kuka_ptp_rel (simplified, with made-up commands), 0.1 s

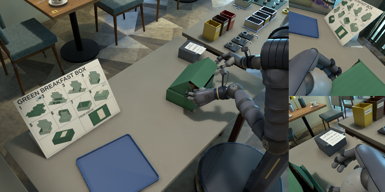R joints -20 35 -48 124 -54 -69 148, 354 -156 126, 67 40 -62, 52 -86 1, 34, tips 15 22 124, 24 71 125, 7 71 126, -10 40 66, -21 39 59. L joints -23 12 -40 112 -71 -65 152, 389 125 122, 82 -26 -51, -31 -95 -2, 0, tips 17 -38 124, 23 -53 124, 6 -51 124, -10 -43 55, -22 -42 50. Torso joints 830. Base. Camera 37 1020 1071, 39 -57 -72, -82 -57 0

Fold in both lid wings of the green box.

R: PTP_REL {A1 1.04, A2 2.55, A3 0.37, A4 1.63, A5 2.87, A6 1.23, A7 -3.08}
R: GRIP(53.6)
R: SET_thumb({thumb_x 0.0, thumb_y -8.5, thumb_z 0.0})
R: SET_index({index_x 0.0, index_y 8.5, index_z 0.0})
R: SET_middle({middle_x 0.0, middle_y 8.5, middle_z 0.0})
